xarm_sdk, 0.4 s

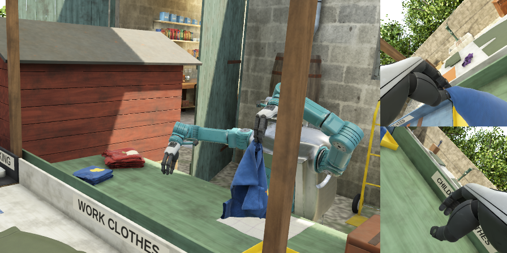R 588 -290 161, 24 11 -97, 88 40 26, 38, tips 15 20 124, 21 74 125, 4 73 125. L 571 161 407, 30 8 -95, -92 -24 -31, 0, tips 13 -42 123, 21 -54 126, 4 -52 124. Base. Camera 1691 941 718, -69 -70 -20, -72 69 6
right.set_servo_cartesian([588.3, -290.1, 160.9, 165.0, -0.1, 114.7])
right.set_gripper_position(338)
right.move_thumb(15.1, 20.3, 123.9)
right.move_index(21.1, 73.6, 125.3)
right.move_middle(4.2, 73.2, 125.2)
left.set_servo_cartesian([570.7, 161.1, 407.1, -161.9, -0.1, -75.1])
left.set_gripper_position(0)
left.move_thumb(12.7, -42.4, 122.8)
left.move_index(21.4, -54.2, 125.9)
left.move_middle(3.9, -51.6, 123.9)
base.move(0.0, 0.0, 0.0)

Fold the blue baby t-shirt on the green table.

right.set_servo_cartesian([588.4, -290.0, 160.8, 165.0, -0.1, 114.7])
right.move_thumb(15.2, 20.1, 123.9)
right.move_index(21.0, 73.7, 125.3)
right.move_middle(4.2, 73.3, 125.2)
left.set_servo_cartesian([570.8, 160.9, 407.1, -161.9, -0.1, -75.2])
left.move_thumb(18.1, -64.9, 112.6)
left.move_index(19.4, -34.6, 116.9)
left.move_middle(4.9, -46.4, 121.5)
base.move(-4.7, -23.6, 0.0)
